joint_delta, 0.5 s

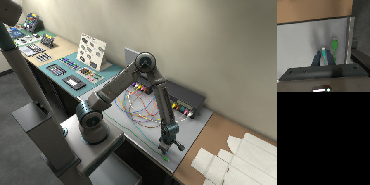R joints 20 52 -46 122 68 38 -24, 283 -350 12, 0 0 -100, -100 3 0, 21. Torso joints 542. Base. Camera -180 -532 890, 58 49 -66, 64 -77 -1

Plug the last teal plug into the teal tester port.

R496500496499492502504479 B500500500
